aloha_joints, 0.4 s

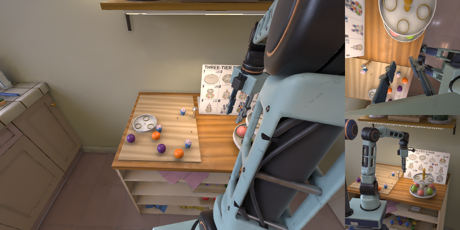R joints 0 6 -30 105 3 69 44, 391 -192 236, 0 0 -100, -97 -26 0, 47. Torso joints 327. Base. Camera 2 122 620, 73 -11 -67, -15 -99 0
[0.007, 0.107, -0.517, 1.836, 0.055, 1.207, 0.766, 0.34, 0.327, 0.000, 0.000, 0.000]

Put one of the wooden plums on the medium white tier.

[-0.121, 0.056, -0.391, 1.992, 0.027, 1.091, 0.762, 0.40, 0.327, 0.000, 0.000, 0.000]
